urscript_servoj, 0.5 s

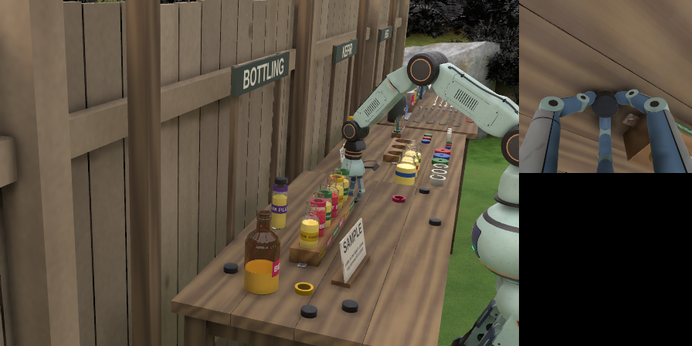R joints 23 52 84 4 39 -115, 523 -223 14, 0 0 -100, 0 100 0, 32, tips 0 -24 145, 20 12 145, -21 12 145. Torso joints 307. Base. Camera 153 1870 743, 31 -90 -30, -94 -34 4
servoj([0.3931, 0.8998, 1.4691, 0.0637, 0.6859, -2.0123])
rq_move(198)
set_thumb([0.000, -0.024, 0.145])
set_index([0.020, 0.012, 0.145])
set_middle([-0.021, 0.012, 0.145])
set_torso([0.307])
set_base([0.000, 0.000, 0.0000])

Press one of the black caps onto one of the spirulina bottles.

servoj([0.3904, 0.8506, 1.4867, 0.0610, 0.7169, -2.0017])
rq_move(224)
set_thumb([0.000, 0.004, 0.130])
set_index([-0.013, -0.008, 0.121])
set_middle([0.014, -0.007, 0.120])
